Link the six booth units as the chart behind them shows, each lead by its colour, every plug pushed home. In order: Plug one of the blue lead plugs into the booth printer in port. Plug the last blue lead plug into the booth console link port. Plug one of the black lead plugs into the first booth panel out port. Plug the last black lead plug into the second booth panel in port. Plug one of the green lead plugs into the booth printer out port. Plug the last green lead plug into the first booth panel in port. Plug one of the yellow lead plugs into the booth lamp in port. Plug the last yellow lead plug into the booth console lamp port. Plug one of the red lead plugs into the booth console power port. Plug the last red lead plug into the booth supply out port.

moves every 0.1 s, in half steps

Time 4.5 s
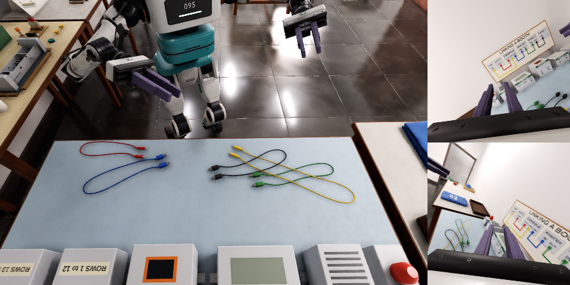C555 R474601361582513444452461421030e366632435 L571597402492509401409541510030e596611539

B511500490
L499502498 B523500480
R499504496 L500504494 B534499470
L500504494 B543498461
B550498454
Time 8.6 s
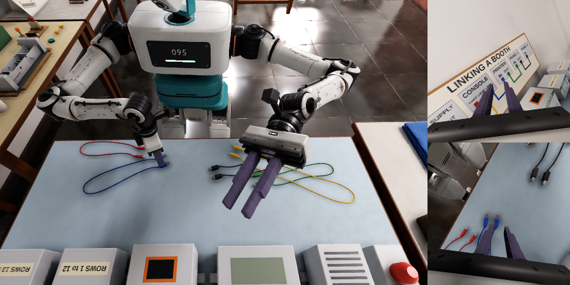C555 R448679360500600500541500409030e377624378 L508597285445509417426541553030e596611392

R517524521
hold
hold
R500500500
R500504500500500500495
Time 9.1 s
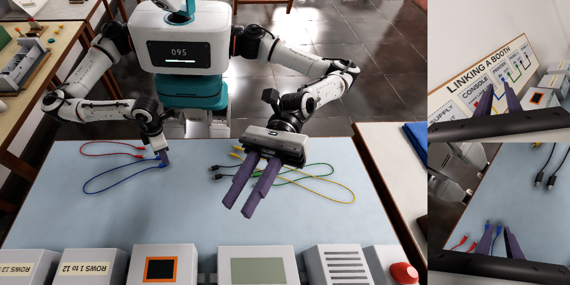C555 R451682363500600500541500409030e378626378 L508597285445509417426541553030e596611393

R501522497
R503538497500500500494
R503542497
R502538499
R500526500
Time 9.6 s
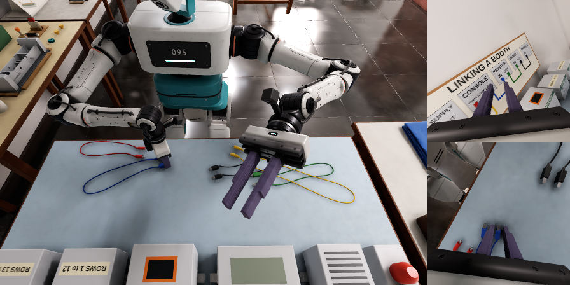C555 R451691362500600500541500409024e378630379 L508597285445509417426541553030e596611393

R500512500
R500504500
hold
hold
R500500500500500500476
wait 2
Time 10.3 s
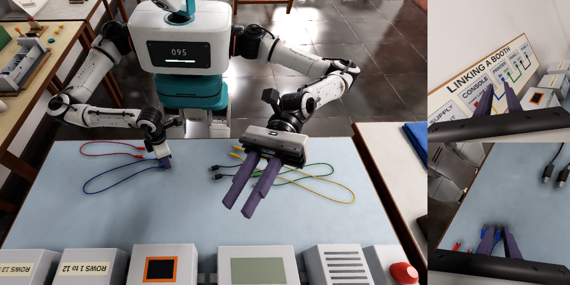C555 R451692362500600500541500409024e378631380 L508597285445509417426541553030e596611393

hold
hold
hold
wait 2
R500472500
R500444496503504501500
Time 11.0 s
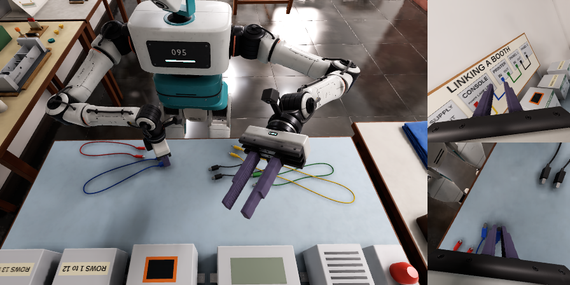C555 R451688362500600500541500409013e378630379 L508597285445509417426541553030e596611393

R505432479512522504500e524460478
R511436461522542507500e542444469
R515454451526554507500e544442470
R516474447527562504500e541456478 L499504503503498501500
R517482444530564499500e540476482 L485520512512490504500
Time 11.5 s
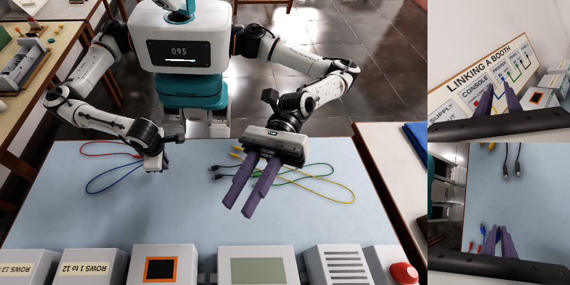C555 R455675350501597524495524403013e388617372 L508597286447510416424539553030e596611393

R516484442528562495500 L471542524524480508500
R516486442527562492500 L459566538539470513500
R517486444526564490500 L451578549548462520500
R517486444525564486500 L444588554553460525500
R518486441523562482500 L441594557554462528500e423512434
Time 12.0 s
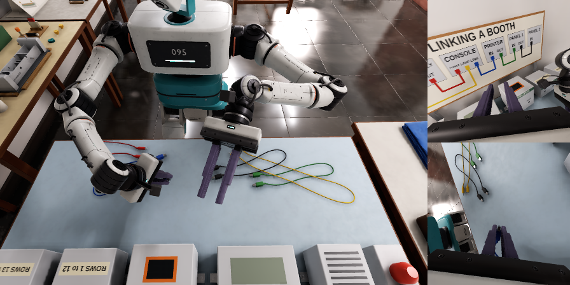C555 R460671335531586540447551432013e397618370 L494618298469539413406504535030e585617380

R518484441522562479500 L440598560555466532500e427516445
R518484441519564478500 L438598561552470535500e432528458
R518486441516564475500 L436600561550474541500
R517484444511560474500 L434600562547476544500
R513486452508550477500 L436598561542480546500
